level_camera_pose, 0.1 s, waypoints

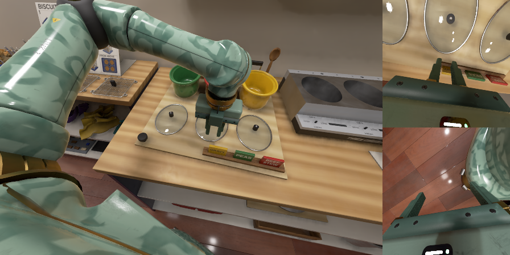R 265 901 -264, -13 97 -22, -87 0 49, 110. L 70 335 266, 0 100 3, 97 0 -25, 24. Base. Head 30 50. Camera 1263, 0 77 64, 100 0 0
R566725184487597478413500549110 L517584317500600503597500475024 B500500500 E500500

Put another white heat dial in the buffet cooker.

L517586314500600501597501475024 E497500
